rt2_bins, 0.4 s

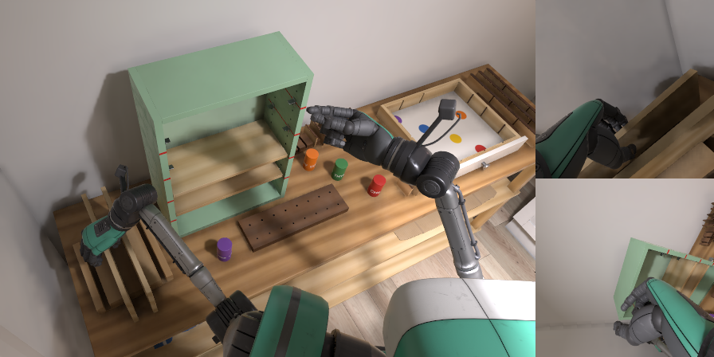R 399 261 597, -26 94 21, 83 32 -45, 9, tips 16 29 125, 15 64 125, 6 43 74, -10 40 66, -22 39 59. L 223 664 131, 1 1 -100, 65 -76 0, 25, tips 15 -27 124, 21 -67 126, 4 -66 125, -13 -67 122, -28 -69 109. Base. Camera -131 236 1126, 57 10 -81, 30 -95 10

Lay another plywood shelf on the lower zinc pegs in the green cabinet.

0 128 128 128 128 128 128 230 128 128 128 128 128 128 128 128 128 128 128 128 128 128 128 128 128 122 128 128 128 188 128 128 128 128 128 128 128 128 128 128 128 128 128 128 128 128 128 128
